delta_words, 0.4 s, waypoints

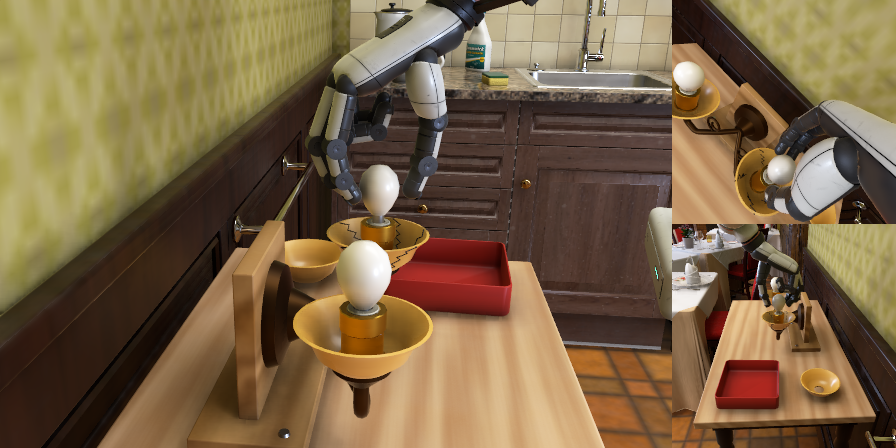R 51 207 733, 1 100 -1, -99 1 -15, 48, tips 21 32 177, 33 101 178, 9 101 178, -14 57 94, -30 55 84. Camera 413, 0 33 94, 100 -1 0

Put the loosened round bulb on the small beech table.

R left 1 up 1 tipaway 1 cw 19 tipleft 1t500499500i500500500m500499500r500500499l500500500
